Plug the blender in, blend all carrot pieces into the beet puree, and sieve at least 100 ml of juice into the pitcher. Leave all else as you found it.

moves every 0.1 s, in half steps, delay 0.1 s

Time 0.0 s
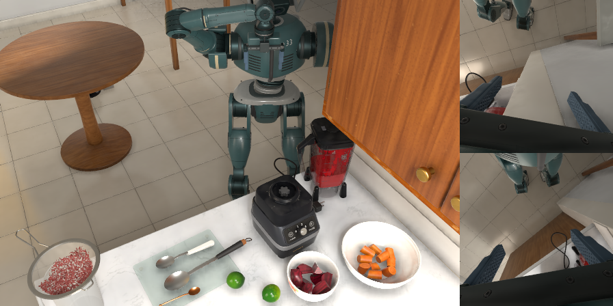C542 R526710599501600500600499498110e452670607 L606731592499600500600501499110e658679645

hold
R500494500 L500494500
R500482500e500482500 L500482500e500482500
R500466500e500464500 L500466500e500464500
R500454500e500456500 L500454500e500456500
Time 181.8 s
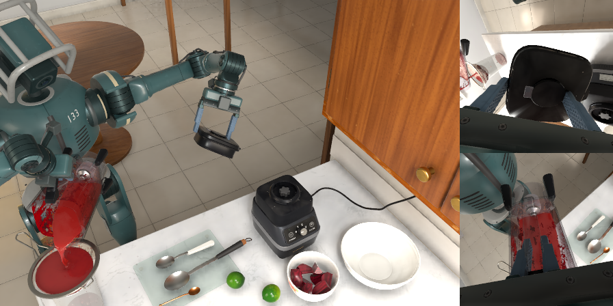C542 R394693446503585553600500494016e329684401 L482710503469583453592539508090e470699589

hold
hold
hold
hold
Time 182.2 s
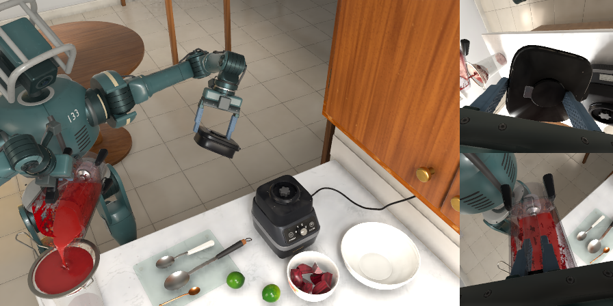C542 R394693446503585553600500494016e329684401 L482710503469583453592539508090e470699589

hold
hold
hold
hold
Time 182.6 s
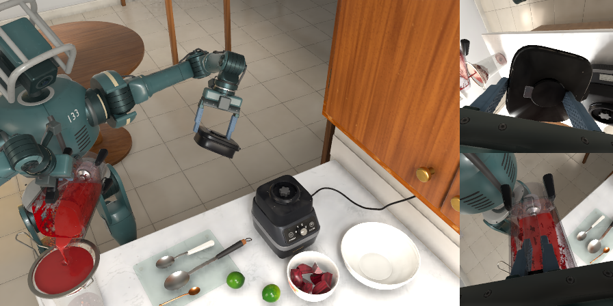C542 R394693446503585553600500494016e329684401 L482710503469583453592539508090e470699589

hold
hold
hold
hold
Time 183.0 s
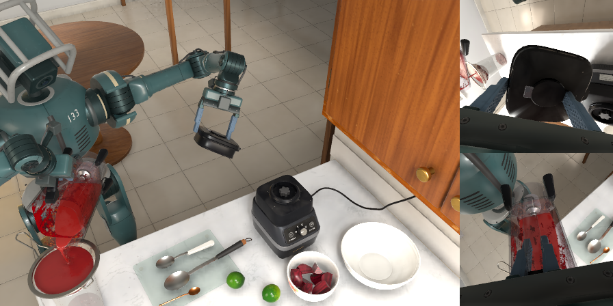C542 R394693446503585553600500494016e329684401 L482710503469583453592539508090e470699589

hold
hold
hold
hold
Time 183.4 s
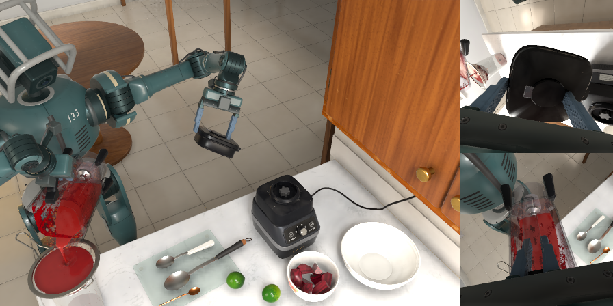C542 R394693446503585553600500494016e329684401 L482710503469583453592539508090e470699589

hold
hold
hold
hold
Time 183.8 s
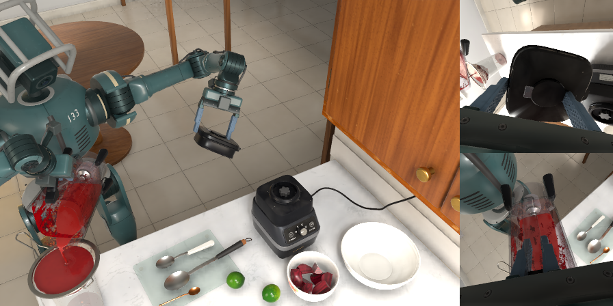C542 R394693446503585553600500494016e329684401 L482710503469583453592539508090e470699589

hold
hold
hold
hold
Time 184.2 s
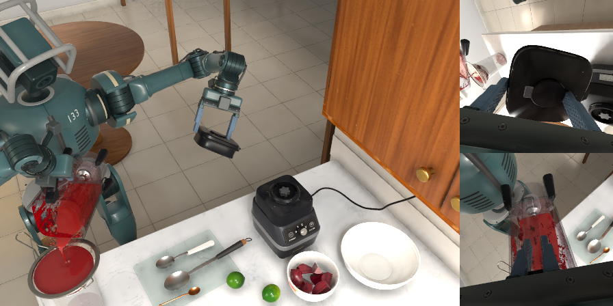C542 R394693446503585553600500494016e329684401 L482710503469583453592539508090e470699589

hold
hold
hold
R500502508498500501500
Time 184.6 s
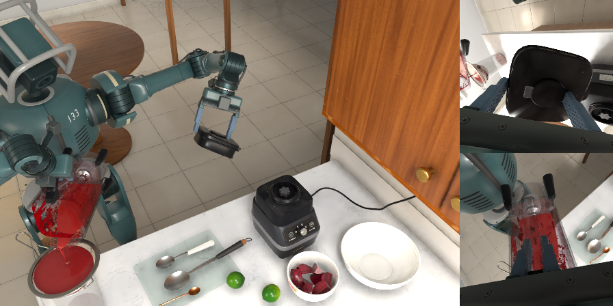C542 R394693446503585553600500494016e329684401 L482710503469583453592539508090e470699589

R500510515490500501500
R499516521484500500500
R500518525482500501500
R501518527482500503500
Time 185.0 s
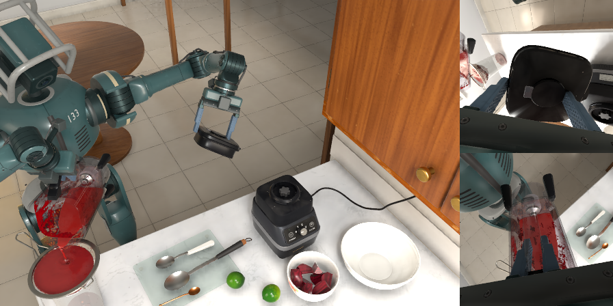C542 R394696449503589545600499494016e330682402 L482710503469583453592539508090e470699589

R500518525482500501500
R500516523482500501500
R499516521482500501500e515480511
R499514519482498501500e516476512
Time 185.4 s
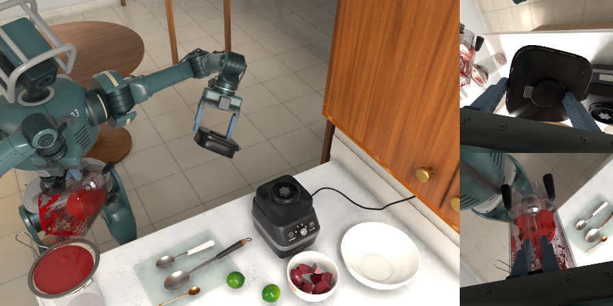C542 R394702455502596528600499494016e333678403 L482710503469583453592539508090e470699589

R501514518480498503500e518476514
R501514518480500503500e521476515
R501514518482500501500
R499512519482500501500
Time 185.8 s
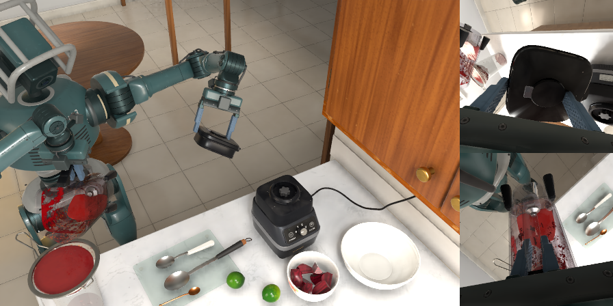C542 R395706459501599513600500494016e337673407 L482710503469583453592539508090e470700589

R499514519480500501500
R501516529478500502500
R502518539475500500500
R503516545473498501500
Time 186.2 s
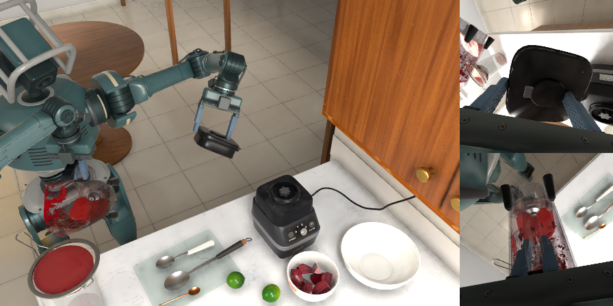C542 R395711465500600496600500494016e344668411 L482710503469583453592539508090e470700589

R505514542471496501500
R514508529473492499500
R524500512478488495500
R532488489482482494500
